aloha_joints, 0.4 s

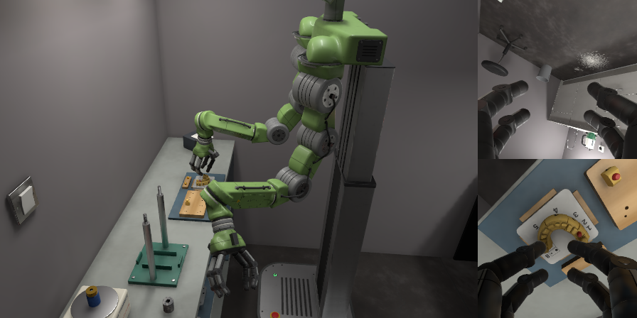R joints -13 1 24 83 39 -128 4, 510 -130 868, 12 -9 -99, 61 79 0, 23, tips 18 -20 147, 18 20 147, -18 19 146, -18 -19 146. L joints 40 -9 30 89 98 109 139, 285 611 956, -30 70 -64, -78 -57 -26, 66, tips 18 41 147, 18 -41 147, -18 -41 147, -18 41 147. Torso joints 776. Base. Camera 228 1288 1711, 7 -87 -48, -100 -9 1
[0.705, -0.164, 0.517, 1.561, 1.711, 1.909, 2.421, 0.52, 0.018, 0.041, 0.147, 0.018, -0.041, 0.147, -0.018, -0.041, 0.147, -0.018, 0.041, 0.147, -0.221, 0.017, 0.417, 1.454, 0.684, -2.238, 0.073, 0.18, 0.018, -0.020, 0.147, 0.018, 0.020, 0.147, -0.018, 0.019, 0.146, -0.018, -0.019, 0.146, 0.776, 0.000, 0.000, 0.000]

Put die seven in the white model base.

[0.705, -0.164, 0.517, 1.561, 1.711, 1.909, 2.421, 0.52, 0.018, 0.041, 0.147, 0.018, -0.041, 0.147, -0.018, -0.041, 0.147, -0.018, 0.041, 0.147, -0.375, 0.026, 0.500, 1.324, 0.661, -2.317, 0.757, 0.18, 0.018, -0.020, 0.147, 0.018, 0.020, 0.147, -0.018, 0.019, 0.146, -0.018, -0.019, 0.146, 0.776, 0.000, 0.000, 0.000]
